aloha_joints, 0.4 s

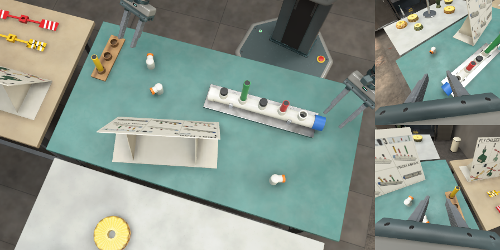R joints 70 66 -48 104 -118 83 39, 699 -499 212, 64 -9 -76, -15 -99 0, 53. L joints 61 60 -34 126 -108 92 34, 603 315 212, 58 -20 -79, -33 -94 0, 59. Torso joints 624. Base. Camera 1235 141 1476, -26 -20 -94, -51 86 -4
[1.069, 1.040, -0.596, 2.206, -1.890, 1.610, 0.601, 0.46, 1.223, 1.160, -0.843, 1.821, -2.066, 1.452, 0.678, 0.42, 0.624, 0.000, 0.000, 0.000]

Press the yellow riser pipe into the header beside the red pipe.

[1.069, 1.040, -0.596, 2.206, -1.890, 1.610, 0.600, 0.46, 1.206, 1.136, -0.879, 1.543, -2.127, 1.299, 0.561, 0.42, 0.624, 0.000, 0.000, 0.000]
